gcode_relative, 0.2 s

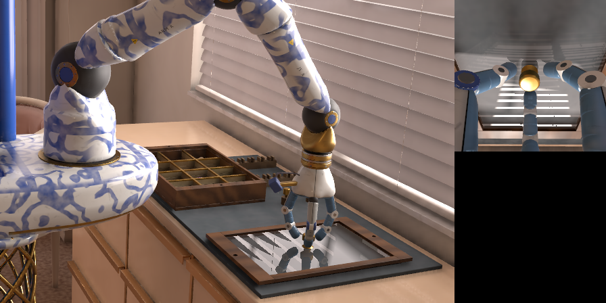R 479 -205 45, -1 0 -100, 50 87 -1, 38, tips 0 -27 147, 23 13 147, -23 13 147. Base. Camera -324 -1386 614, 44 86 -27, 90 -44 7

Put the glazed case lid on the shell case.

G91 G1 X0.0 Y0.0 Z0.0 A0.0 B0.0 C0.0 S36.7
M100 (thumb) 0.0 2.4 -0.5
M100 (index) -2.7 -1.0 -0.1
M100 (middle) 2.0 -0.8 -0.2
